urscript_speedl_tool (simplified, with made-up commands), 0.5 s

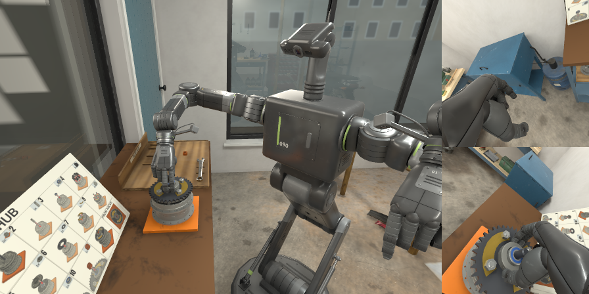R -176 478 709, 1 100 0, 5 0 -100, 51, tips 16 15 124, 24 80 125, 6 81 125, -10 40 63, -21 39 57. L 290 316 297, -1 100 0, 74 0 68, 33, tips 15 -14 124, 15 -80 125, 6 -43 74, -10 -40 66, -21 -39 60. Base. Camera 617, 0 43 90, 100 0 0

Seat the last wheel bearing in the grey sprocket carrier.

right: speedl(in_tool([-0.008, -0.005, -0.001, 0.00, 0.00, -0.06]), a=5)
right: rq_move(161)
right: set_thumb([0.000, 0.002, 0.001])
right: set_index([0.000, -0.005, 0.000])
right: set_middle([0.000, -0.006, 0.000])
right: set_ring([0.000, 0.000, -0.009])
right: set_little([0.000, 0.002, -0.008])
left: speedl(in_tool([-0.001, 0.000, 0.000, 0.00, 0.00, 0.00]), a=5)
left: rq_move(168)
left: set_thumb([0.000, 0.000, 0.000])
left: set_index([0.000, 0.000, 0.000])
left: set_middle([0.000, 0.000, 0.000])
left: set_ring([0.000, 0.000, 0.000])
left: set_little([0.000, 0.000, 0.000])
set_base([0.000, 0.000, 0.000])
